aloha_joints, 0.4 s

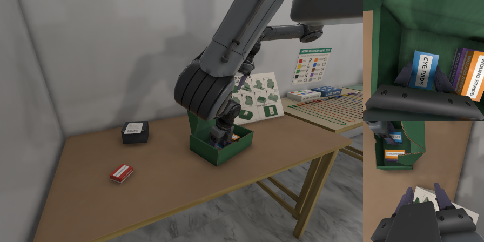R joints 28 61 -48 123 -65 -22 38, 374 -202 244, 18 37 -91, 98 0 19, 56. L joints 18 32 -76 98 -29 -63 -84, 284 84 24, 22 -3 -97, -15 -99 0, 53. Torso joints 619. Base. Camera -57 675 461, 62 -67 -41, -73 -68 -1
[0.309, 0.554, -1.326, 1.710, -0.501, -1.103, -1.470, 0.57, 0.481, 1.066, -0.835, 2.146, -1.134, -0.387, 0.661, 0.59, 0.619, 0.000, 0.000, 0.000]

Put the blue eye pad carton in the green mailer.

[0.310, 0.553, -1.329, 1.707, -0.498, -1.101, -1.471, 0.76, 0.482, 1.066, -0.835, 2.147, -1.135, -0.386, 0.662, 0.59, 0.619, 0.000, 0.000, 0.000]
